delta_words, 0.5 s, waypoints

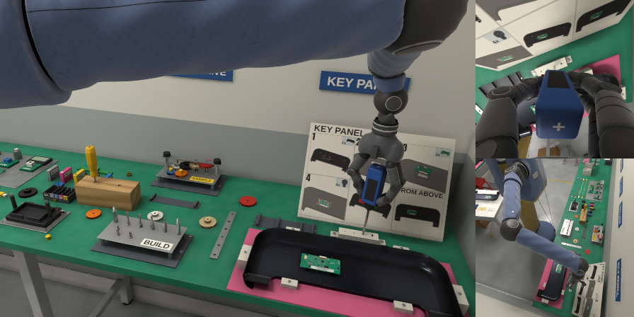R 377 521 837, 2 100 -1, 77 -2 -64, 36, tips 0 -28 176, 15 30 178, -15 30 178. Base. Camera 680, 1 45 89, 100 -2 0

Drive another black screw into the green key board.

R left 5 up 31 near 4 tipaway 0 close 15t500527489i500477493m500478493 B500500500
